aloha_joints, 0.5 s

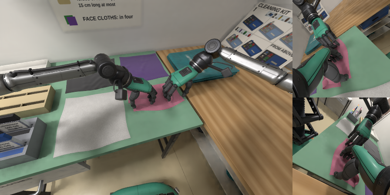R joints 76 61 -67 94 115 -79 -71, 481 -218 831, -5 2 -100, -15 99 3, 61, tips 15 9 124, 21 84 125, 4 85 125, -13 85 122, -28 87 109. L joints 94 31 -92 102 91 -48 -10, 464 -66 830, -4 -3 -100, -20 98 -2, 60, tips 15 -9 124, 21 -84 126, 4 -85 125, -13 -84 122, -27 -87 109. Torso joints 179. Base. Head -10 38. Camera 173 -15 1218, 63 -14 -76, -17 -98 4
[1.645, 0.536, -1.611, 1.773, 1.585, -0.837, -0.177, 0.63, 0.015, -0.009, 0.124, 0.021, -0.084, 0.126, 0.004, -0.085, 0.125, -0.013, -0.084, 0.122, -0.027, -0.087, 0.109, 1.321, 1.064, -1.175, 1.636, 2.001, -1.372, -1.241, 0.63, 0.015, 0.009, 0.124, 0.021, 0.084, 0.125, 0.004, 0.085, 0.125, -0.013, 0.085, 0.122, -0.028, 0.087, 0.109, 0.179, 0.000, 0.000, 0.000, -0.174, 0.665]

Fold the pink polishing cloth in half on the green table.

[1.623, 0.527, -1.618, 1.759, 1.579, -0.827, -0.204, 0.63, 0.015, -0.009, 0.124, 0.021, -0.084, 0.126, 0.004, -0.085, 0.125, -0.013, -0.085, 0.122, -0.027, -0.086, 0.109, 1.314, 1.035, -1.183, 1.608, 1.990, -1.402, -1.293, 0.63, 0.015, 0.009, 0.124, 0.021, 0.084, 0.125, 0.004, 0.084, 0.125, -0.013, 0.085, 0.122, -0.028, 0.087, 0.109, 0.179, 0.000, 0.000, 0.000, -0.176, 0.665]
